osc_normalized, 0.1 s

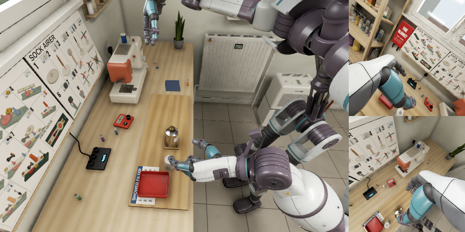R 614 -247 509, 16 54 -83, 11 -84 -53, 82, tips 22 7 154, 30 109 155, 6 109 155. L 585 147 318, 34 -84 -42, -92 -40 6, 51, tips 22 -9 153, 22 -107 154, 8 -54 93. Camera 701 465 850, -17 -66 -74, -97 23 1

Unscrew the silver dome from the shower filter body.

[-0.005, 0.035, -0.008, -0.032, 0.079, -0.014, -0.38, 0.000, 0.000, 0.000, 0.000, 0.000, 0.000, 0.000, 0.000, 0.000, -0.021, -0.058, -0.038, 0.023, 0.015, 0.008, 0.14, 0.000, 0.000, 0.000, 0.000, 0.000, 0.000, 0.000, 0.000, 0.000]
